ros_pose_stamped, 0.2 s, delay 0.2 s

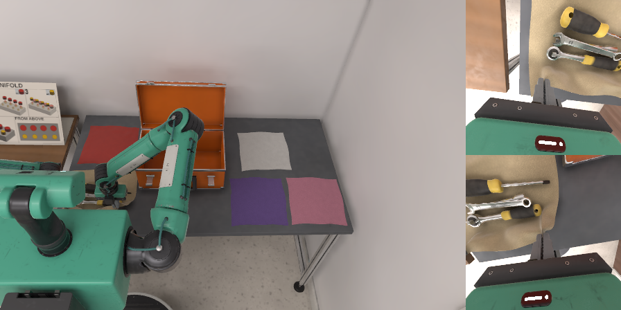R 420 0 82, 3 0 -100, 0 -100 0, 2. L 417 195 80, 1 0 -100, -1 -100 0, 2. Base. Camera -331 -364 1329, 64 -8 -77, -3 -100 8
right_pose: {position: {x: 0.4196, y: -0.0004, z: 0.0817}, orientation: {x: -1.000, y: 0.001, z: -0.013, w: 0.001}}
right_gripper: {position: 0.0022}
left_pose: {position: {x: 0.4172, y: 0.1946, z: 0.0803}, orientation: {x: 1.000, y: -0.004, z: 0.004, w: 0.001}}
left_gripper: {position: 0.0015}
base: {forward: 0.0000, left: 0.0000, turn_left: 0.000}

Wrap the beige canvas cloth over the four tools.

right_pose: {position: {x: 0.4555, y: -0.0010, z: 0.0946}, orientation: {x: -0.997, y: 0.001, z: 0.080, w: 0.001}}
right_gripper: {position: 0.0049}
left_pose: {position: {x: 0.4532, y: 0.1938, z: 0.0930}, orientation: {x: 0.996, y: -0.005, z: -0.088, w: 0.000}}
left_gripper: {position: 0.0000}
